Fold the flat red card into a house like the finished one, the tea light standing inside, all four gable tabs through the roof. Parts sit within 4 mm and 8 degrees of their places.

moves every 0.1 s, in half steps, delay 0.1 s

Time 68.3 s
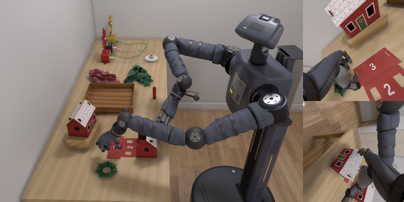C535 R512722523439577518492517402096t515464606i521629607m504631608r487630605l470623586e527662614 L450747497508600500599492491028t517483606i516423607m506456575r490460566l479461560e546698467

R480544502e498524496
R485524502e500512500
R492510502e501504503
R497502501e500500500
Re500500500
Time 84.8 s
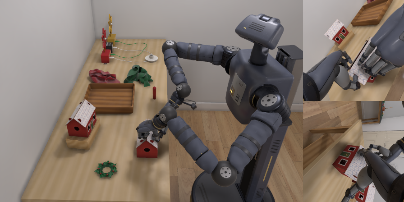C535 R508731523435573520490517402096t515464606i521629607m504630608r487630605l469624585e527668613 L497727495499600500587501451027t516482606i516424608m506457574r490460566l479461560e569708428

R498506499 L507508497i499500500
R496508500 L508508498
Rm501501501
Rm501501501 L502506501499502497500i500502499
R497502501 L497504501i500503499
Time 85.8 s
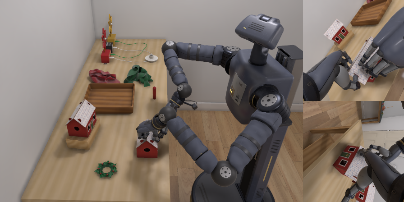C535 R509731523435573520489517402096t515464606i521629607m504631609r487630605l469624585e527668612 L497727495500600500587500450026t516482606i516425607m506457574r490460566l479461560e569708428

Rm500499500 Li500499500
Li500499500
R503498499 L500496500t500502501i500497500
R513490499500502500500 L497484501
R523478501500506500500 L497470498
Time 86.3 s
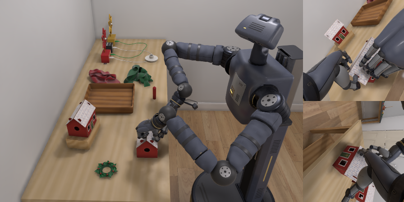C535 R510730523435573521489518402096t515464606i521629607m504630609r487630605l469624585e526668612 L497726495500600500587500450029t516483607i516423608m506457574r490460566l479461560e568708428

R529462518500512500500 L502450482500496500500
R532446539500520500500 L510438461500486500500
R533438549500524500500 L517438444500476500500t499500500
R534436550500524500500 L521446433500472500500
R534438550500524500500e511454516 L522452421500468500500
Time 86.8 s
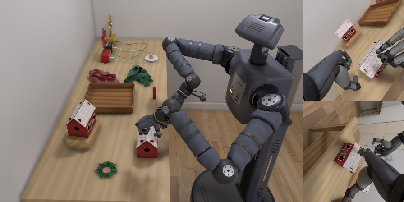C535 R517719530438573528476517404096t515464606i521629607m504630609r487630605l469624585e527662614 L498714488500600500591500459030t516484607i516422608m506457574r490460566l479461560e568702425

R531442548503522499500 L521458423500468500500
R519462529503514499500 L514474452500480500500
R507486512 L505492484
hold
R497502501 L497502501498500499500
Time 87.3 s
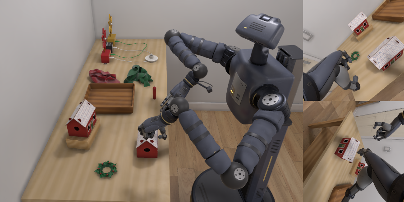C535 R523708540443573537463517409096t515464606i521629607m504630609r487630605l469624585e530654617 L502705473499600501598501478030t516484607i516422608m506457574r490460566l479461560e574698417

L500500500
hold
hold
R501502498 L502500501
hold
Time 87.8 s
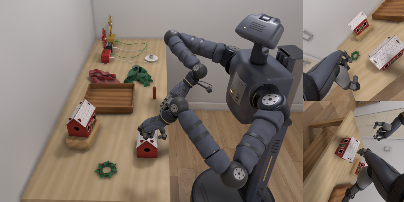C535 R523708539443573538463518409096t515464606i521629607m504630609r487630605l469624585e529654617 L502705473500600500598500478030t516484607i516422608m506457574r490460566l479461560e574697417

R500500500
hold
hold
hold
hold
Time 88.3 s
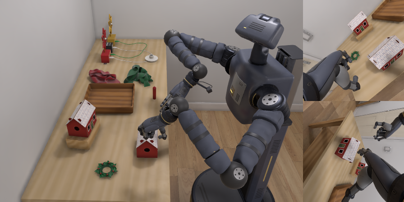C535 R523708539443573538463518409096t515464606i521629607m504630609r487630605l469624585e529654617 L502705474500600500598500478030t516484607i516422608m506457574r490460566l479461560e574697417

hold
hold
L500498500
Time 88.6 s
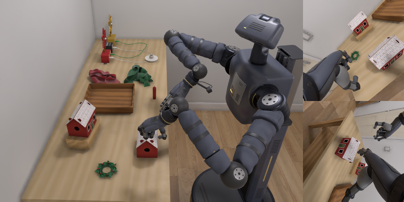C535 R523708539443573538463518409096t515464606i521629607m504630609r487630605l469624585e529654617 L502705473500600500598500478030t516484607i516422608m506457574r490460566l479461560e574697417

done
